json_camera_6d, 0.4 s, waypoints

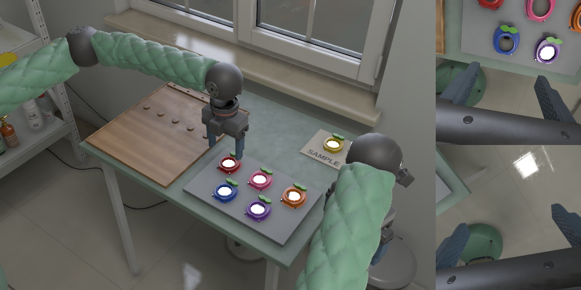R 258 177 875, 2 74 67, 57 54 -61, 110. L 20 9 1172, 3 74 67, 80 39 -46, 75. Camera 995, -2 -74 -67
{"right": {"position": [0.258, 0.177, 0.875], "rotation": [0.820, -0.400, 0.410, 0.572, 0.543, -0.615], "gripper": 0.110}, "left": {"position": [0.020, 0.009, 1.172], "rotation": [0.597, -0.551, 0.583, 0.802, 0.385, -0.457], "gripper": 0.075}}

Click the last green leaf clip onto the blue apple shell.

{"done": true}
